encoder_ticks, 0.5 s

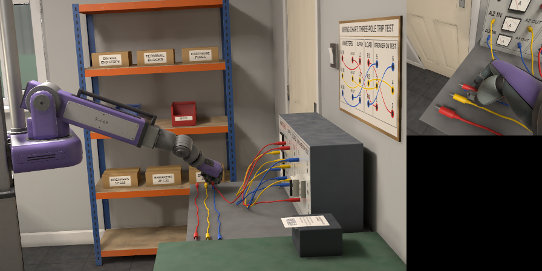R joints 12 67 25 39 -31 -10, 640 -22 826, 13 48 -87, 95 -32 -3, 0, tips 16 37 122, 16 60 121, 6 33 78, -8 30 70, -17 31 63. Torso joints 697. Base. Camera -71 -1974 1391, 32 93 -18, 94 -34 -5
2182,2807,25,2487,1690,1935,0,16,37,122,16,60,121,6,33,78,-8,30,70,-17,31,63,697,0,0,2048

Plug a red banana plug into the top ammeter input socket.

2182,2804,27,2489,1692,1933,0,15,38,121,16,58,121,6,34,81,-8,30,71,-17,31,66,697,0,0,2048
